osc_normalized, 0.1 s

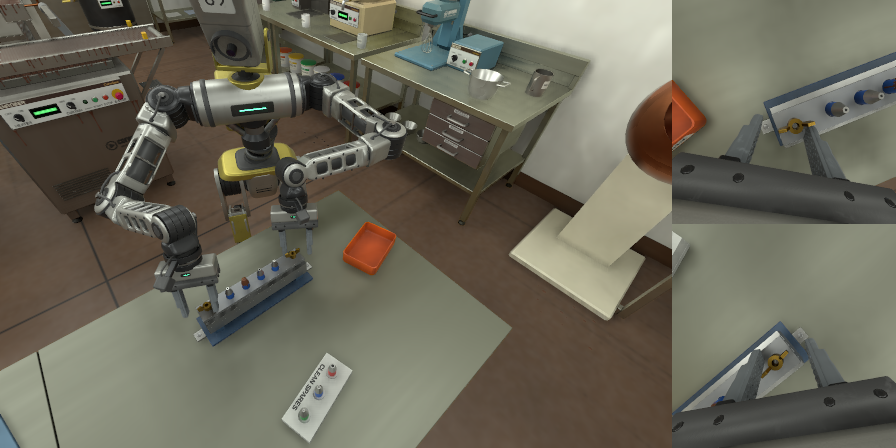R 571 -212 102, 34 -3 -94, -9 -100 0, 52. L 472 30 102, 33 -6 -94, -19 -98 -1, 52. Base. Camera 975 -59 741, -64 24 -73, 32 95 4

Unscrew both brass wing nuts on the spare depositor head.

[-0.060, -0.018, 0.004, 0.000, 0.000, 0.000, 0.05, 0.063, 0.011, -0.001, 0.000, 0.000, 0.000, 0.05, 0.000, 0.000, 0.000]
